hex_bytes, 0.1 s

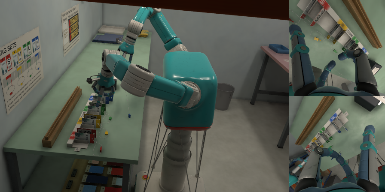R -88 534 1380, -32 94 -14, 95 32 -2, 0, tips 0 -6 111, 85 0 118, 0 6 111, -84 0 118. L -154 602 1133, -20 96 18, -97 -21 6, 13, tips 0 13 111, 95 0 109, 0 -14 111, -96 0 109. Base. Camera 788, 4 46 89, 100 -8 0

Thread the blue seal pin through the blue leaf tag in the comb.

8957BE81F7F380F7F8FFF800800800800800800800800800800800800800800800800800800E46800800800800800800800800800800800800800800800
